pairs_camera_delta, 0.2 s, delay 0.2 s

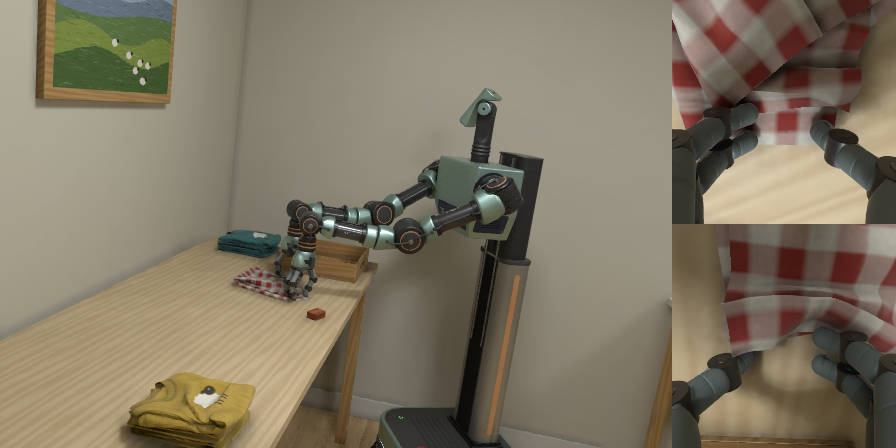R -161 182 2216, -14 97 19, -99 -15 4, 41, tips 0 -30 145, 12 29 147, -12 28 147. L -118 224 2035, -16 97 21, 71 -4 70, 38, tips 0 28 146, 12 -27 147, -12 -27 147. Base. Camera 646, 12 -97 -19

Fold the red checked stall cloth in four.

R: position x=+0 y=+1 z=+0 rotation rx=+0.1 ry=+0.0 rz=-0.2 grip=-1 index index_x=+0 index_y=-1 index_z=+0 middle middle_x=+0 middle_y=+0 middle_z=+0 | L: position x=+0 y=+5 z=+1 rotation rx=+0.0 ry=+0.0 rz=-0.2 grip=-2 thumb thumb_x=+0 thumb_y=-2 thumb_z=+0 index index_x=+0 index_y=+1 index_z=+0 middle middle_x=+0 middle_y=+2 middle_z=+0 | base forward=+0 left=+0 turn_left=+0.0
